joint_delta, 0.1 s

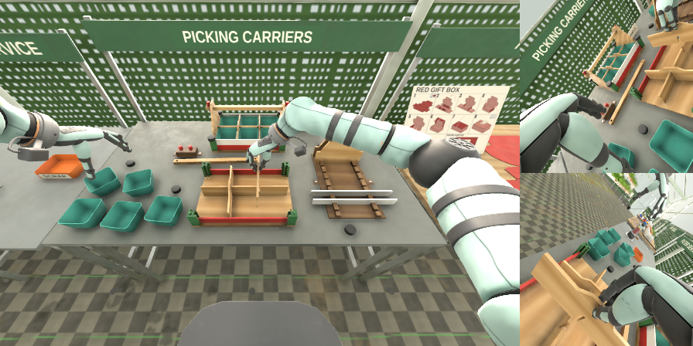R joints 83 38 -69 79 128 -68 -24, 520 6 167, -1 4 -100, -3 100 4, 1, tips 13 33 105, 18 47 106, 3 47 106. L joints 54 109 -44 120 115 -56 28, 442 362 272, -1 0 -100, -94 34 1, 81, tips 13 10 103, 18 -89 104, 3 -90 105. Torso joints 254. Base. Head 0 42. Camera 136 3 578, 66 0 -75, 0 -100 0

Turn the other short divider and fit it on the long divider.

R492496501496496503492499t501512496i499493498m500496498 L500500500500500500500500 B500500500
